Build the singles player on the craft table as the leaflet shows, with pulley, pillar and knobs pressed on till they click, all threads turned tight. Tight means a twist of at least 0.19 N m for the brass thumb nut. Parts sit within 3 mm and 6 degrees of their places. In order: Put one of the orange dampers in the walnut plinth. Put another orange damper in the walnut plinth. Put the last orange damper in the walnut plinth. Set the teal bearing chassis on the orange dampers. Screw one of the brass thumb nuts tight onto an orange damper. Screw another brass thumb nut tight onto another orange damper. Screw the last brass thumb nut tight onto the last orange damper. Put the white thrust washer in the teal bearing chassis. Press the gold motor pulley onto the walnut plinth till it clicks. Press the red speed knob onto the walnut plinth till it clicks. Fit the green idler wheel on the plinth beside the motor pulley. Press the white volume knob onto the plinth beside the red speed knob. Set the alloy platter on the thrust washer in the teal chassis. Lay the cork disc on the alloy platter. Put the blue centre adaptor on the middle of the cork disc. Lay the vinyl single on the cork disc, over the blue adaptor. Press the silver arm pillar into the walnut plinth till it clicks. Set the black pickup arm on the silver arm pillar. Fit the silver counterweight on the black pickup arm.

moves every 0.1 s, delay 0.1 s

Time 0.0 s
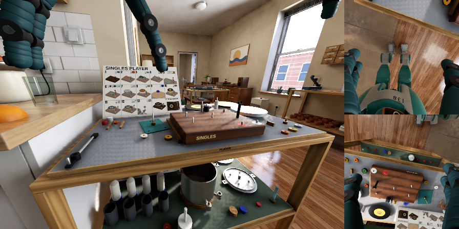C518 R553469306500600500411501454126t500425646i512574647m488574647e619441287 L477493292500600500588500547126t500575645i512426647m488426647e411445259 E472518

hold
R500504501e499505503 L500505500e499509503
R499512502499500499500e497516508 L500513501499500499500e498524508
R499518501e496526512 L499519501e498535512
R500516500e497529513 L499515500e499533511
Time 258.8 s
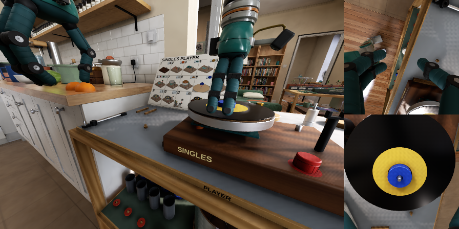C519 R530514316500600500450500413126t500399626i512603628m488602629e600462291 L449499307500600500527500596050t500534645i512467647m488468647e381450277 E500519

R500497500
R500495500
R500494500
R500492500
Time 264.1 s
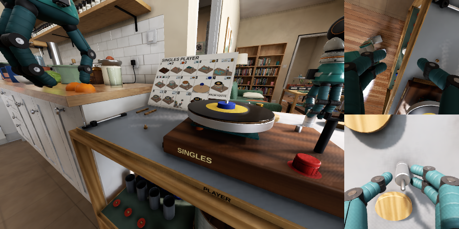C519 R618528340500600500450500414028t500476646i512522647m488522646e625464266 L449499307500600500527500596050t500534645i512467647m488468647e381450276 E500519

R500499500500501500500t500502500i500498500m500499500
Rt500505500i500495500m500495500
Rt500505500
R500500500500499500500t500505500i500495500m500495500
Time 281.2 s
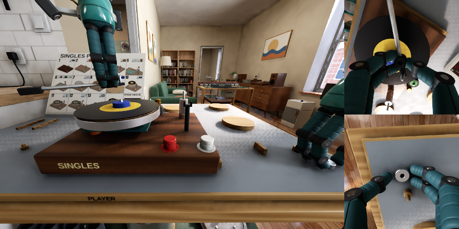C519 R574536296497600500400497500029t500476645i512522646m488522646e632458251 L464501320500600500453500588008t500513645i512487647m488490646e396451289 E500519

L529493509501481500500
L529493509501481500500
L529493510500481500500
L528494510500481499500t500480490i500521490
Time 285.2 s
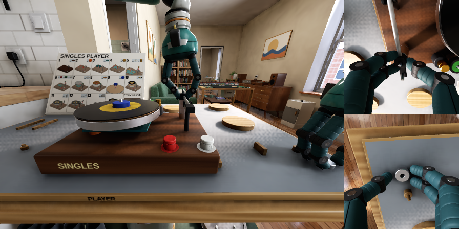C519 R574536296498600501400498501026t500477646i512520646m488521646e632458251 L506511331511599499403511521008t500513645i512487646m488490646e431456302 E500519

Rt500505500i500496500m500496500
Rt500505500m500496501
Rt500506499i500496500m500496500
Rt500507499i500496500m500495500 Li500521489m500516493
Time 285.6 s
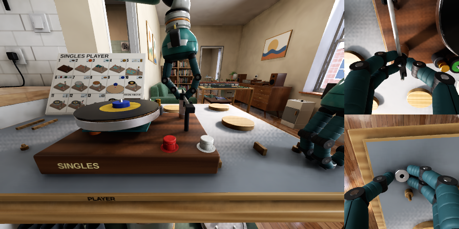C519 R574536295498600501400498501018t500480646i512516646m488516647e632458251 L506511332511599499403511521008t500513645i512487646m488490646e431456303 E500519

Rm500494500
R498500500t500503499i500501500m500499499 Lt500485494i500516493m500512495
R494493503t500506498i500498499m500497498 Lt500495498i500506498m500504498
R488484508t500509496i500495498m500495497 L500500500t500501500i500499500m500499500
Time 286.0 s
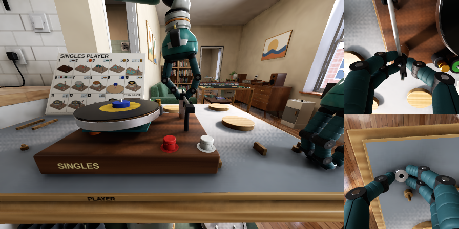C519 R573535296498600500400498501015t500482646i512515646m488513646e632458252 L506511332511599499403511521009t500514645i512487646m488490646e431456303 E500519

R477479517500499500500t500507498e489503525 Lt500502500i500498500m500498500
R467478524t500504498m500496499e480508539 L500499500t500503500i500497500m500497500
R460477527499500499500t500498502i500500502m500501502e474510546 L500497501t500504500i500496500m500496500
R458477529500500499500t500500502i500499502m500499502e468508547 L500493500t500506500i500494500m500492500
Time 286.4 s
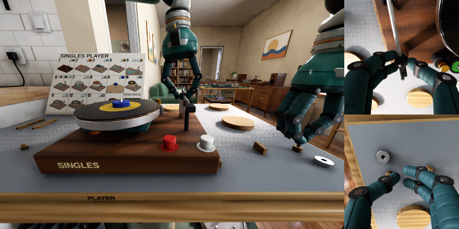C519 R563526304497600500400497500003t500489643i512510645m488509645e627459261 L506510331510599499403510521015t500517645i512484647m488487646e431456303 E500519

R458478529i500498501 L497489499t500504500i500496500
R459479528t500503501i500495500m500496500 L491485496
R459478528500500499500t500504500i500495500m500495500 L476484490500500501500m500498500
R458478529t500504500i500495500 L461486484500500502500
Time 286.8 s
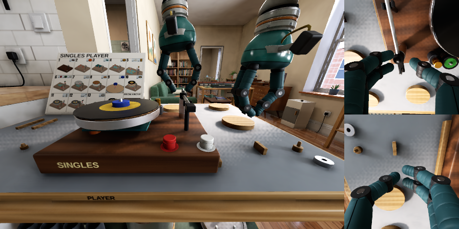C519 R544516316498600500400498501001t500490645i512508646m488508646e613461280 L503505330510599499403511521025t500521645i512480647m488480646e429454302 E500519

R458479529t500505500 L453490480500500503500
R458479529t500503499i500498499m500498499 L450494479500500503500
R459478529501500499500t500506498i500495498m500495498 L451496479500500503500e455493481
R459478528t500507497i500494498m500493498 L450496479500500503500e455492477
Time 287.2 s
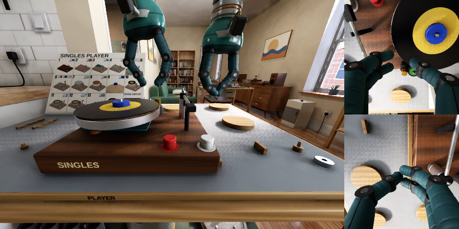C519 R526507329499600499400499501000t500494645i512505646m488505646e594460294 L483501322507600500402507521025t500522645i512480647m488479646e412450297 E500519

R462481525t500504499i500496499m500496499 L450497479500500503500
R467484522t500501499i500498499m500498499 L452497479500500503500
R474487518t500501499i500499499m500499499 L456497481499500503500
R482490513t500502499 L462497483499500503500
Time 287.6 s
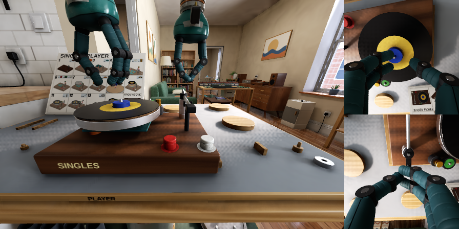C519 R510499341500600499400500501000t500494645i512503646m488503646e571454301 L459499312502600500402502521025t500522645i512480647m488479646e389448283 E500519

R491495507t500503499i500498499m500498499 L471498487
L479498491500500502500
L489499496
L497500499
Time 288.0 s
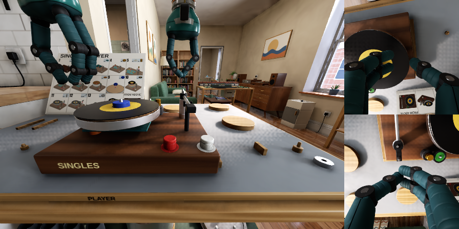C519 R508497343500600500400500501000t500494645i512504646m488503646e567453302 L449499308500600500402500521025t500522645i512480647m488479646e382447277 E500519

hold
hold
Rt500501500i500499500m500500499 L500500500
Rt500493501i500507501m500508501
Rt500485501i500516501m500516501
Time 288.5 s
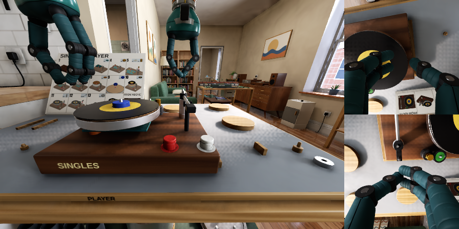C519 R508497343500600500400500501000t500494645i512504646m488504646e568453301 L449499308500600500402500521025t500522645i512480647m488479646e382447276 E500519

Rt500483500i500518500m500517500
Rm500513500
hold
hold
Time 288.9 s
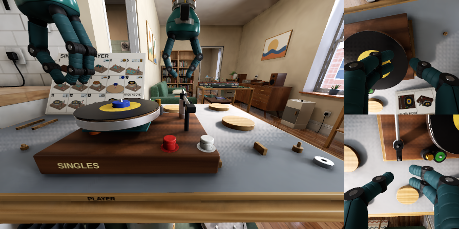C519 R508497343500600500400500501026t500478645i512521646m488521646e568453301 L449499308500600500402500521025t500522645i512480647m488479646e382447276 E500519

hold
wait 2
R506498496
R515498490
R527505482
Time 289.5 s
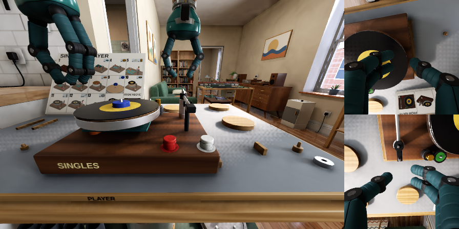C519 R509497342500600500400500501029t500476645i512523646m488523647e569453301 L449499308500600500402500521025t500522645i512480647m488479646e382447276 E500519

R536514476
R540519472
R541519471
R542520471
